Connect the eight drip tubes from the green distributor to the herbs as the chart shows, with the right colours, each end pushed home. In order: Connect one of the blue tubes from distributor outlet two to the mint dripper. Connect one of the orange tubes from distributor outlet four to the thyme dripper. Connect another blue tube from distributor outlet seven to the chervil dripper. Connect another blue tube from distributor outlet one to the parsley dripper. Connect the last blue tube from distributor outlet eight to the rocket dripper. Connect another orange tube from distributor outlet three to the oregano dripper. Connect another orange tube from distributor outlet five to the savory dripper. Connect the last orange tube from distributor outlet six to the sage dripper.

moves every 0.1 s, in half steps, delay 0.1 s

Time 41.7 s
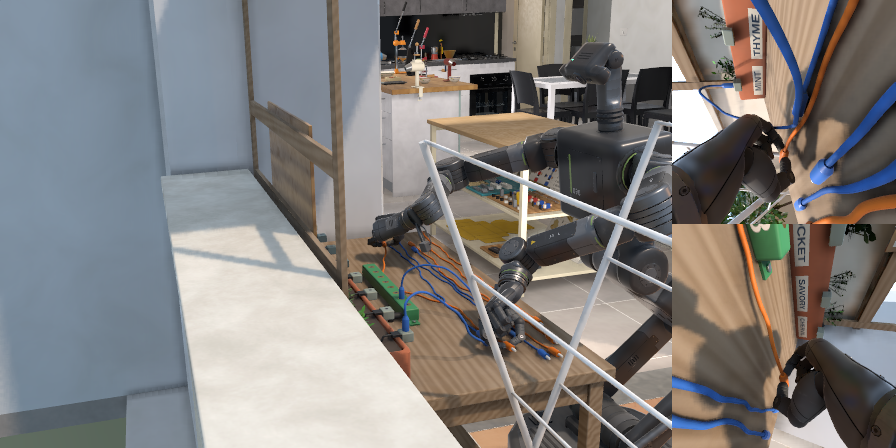C515 R526657759492566575401500489002t518534606i518558608m507545563r490543555l478542550e581614799 L582661591525567430594500534001t518465607i520441609m507457565r490459558l479460553e649590591

Ll500499499
hold
Lm500499500r499498499
R501498502
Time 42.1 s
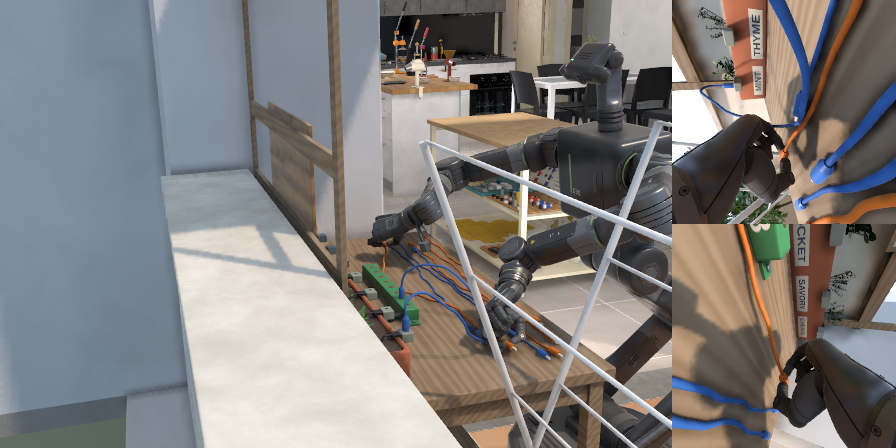C515 R526657759492565575401500489002t518534606i518558608m507545563r490543555l478542550e581614799 L582661591525567430594500534002t518465606i518441609m507456563r490458556l478458551e649590591

L499498502
hold
R501500502
hold
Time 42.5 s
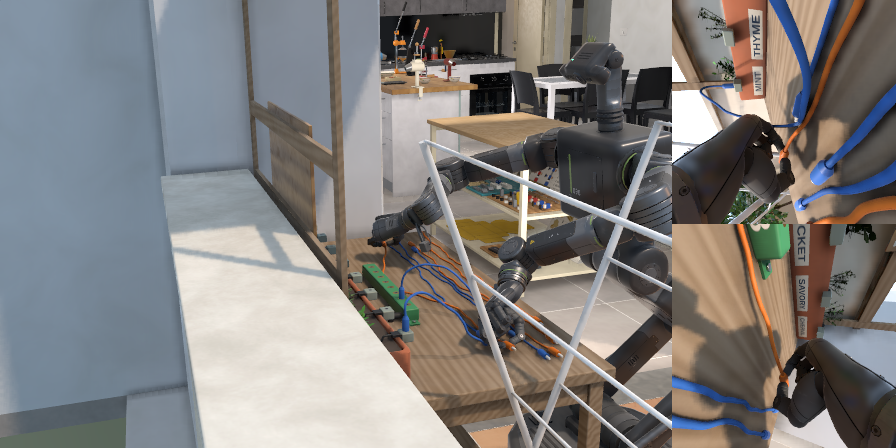C515 R526657760492566575401500489002t518534606i518558608m507545563r490543555l478542550e581614800 L582661591525567430594500534002t518465606i518441609m507455563r490457555l478458551e649590591

hold
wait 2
R507488498 L505488504
R512476495 L509476505
R517460490494498498500 L515460504
